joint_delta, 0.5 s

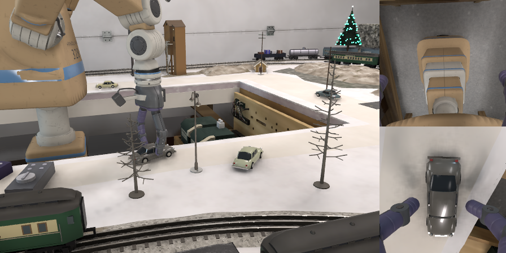R joints -23 120 10 130 -59 9 34, 265 -434 33, -1 0 -100, -30 95 0, 54, tips 0 -36 146, 0 35 147. L joints 156 -16 -128 77 -37 71 -73, 346 -4 269, 0 0 -100, 0 -100 0, 126, tips 0 75 146, 0 -74 147. Torso joints 451. Camera 150 -1171 315, 26 92 -30, 96 -28 -2

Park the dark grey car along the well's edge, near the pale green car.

R452501509490525469493499t500503500i500498500
